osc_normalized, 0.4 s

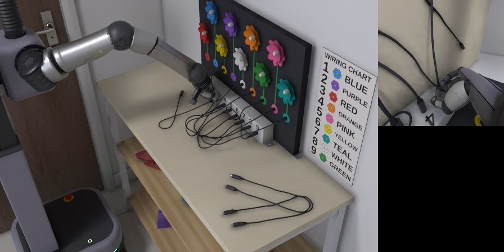R 634 -280 32, 61 -30 -74, 0 93 -38, 2, tips 16 28 91, 16 47 92, 6 38 52, -9 36 47. Base. Camera -101 -1474 1013, 36 70 -62, 87 -50 -6

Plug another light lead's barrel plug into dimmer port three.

[0.031, 0.008, -0.002, 0.000, 0.000, 0.000, 1.00, 0.000, 0.000, 0.000, 0.000, 0.000, 0.000, 0.000, 0.000, 0.000, 0.000, 0.000, 0.000, 0.000, 0.000, 0.000]
